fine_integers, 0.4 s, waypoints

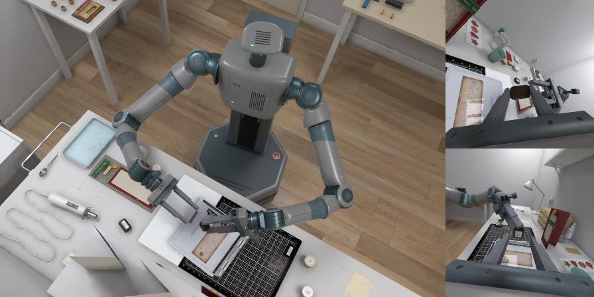R 672 -51 199, 27 92 -27, 96 -28 1, 56. L 689 26 183, 33 -89 -33, -16 -39 91, 53. Base. Camera 1116 172 1676, -45 -12 -88, -34 94 4
67219,-5119,19901,-16443,-12361,-12497,5637,68855,2605,18255,19255,674,4385,5273,0,0,0

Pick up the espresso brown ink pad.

68352,-565,18531,-16285,-12485,-12793,5637,68963,1527,19080,18573,1171,4137,4440,9,10,3
